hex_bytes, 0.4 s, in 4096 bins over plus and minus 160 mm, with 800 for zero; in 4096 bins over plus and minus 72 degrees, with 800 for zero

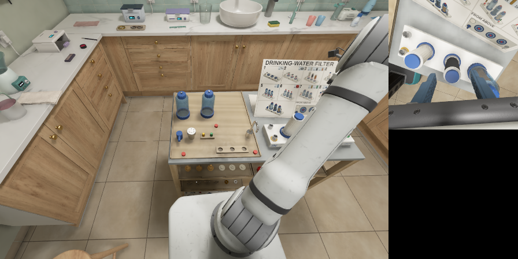R 556 459 521, 0 100 0, 87 -1 50, 61. Base. Camera 702, 0 80 61, 100 0 0

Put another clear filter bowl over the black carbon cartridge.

B574CC84E8077FF643720800800800
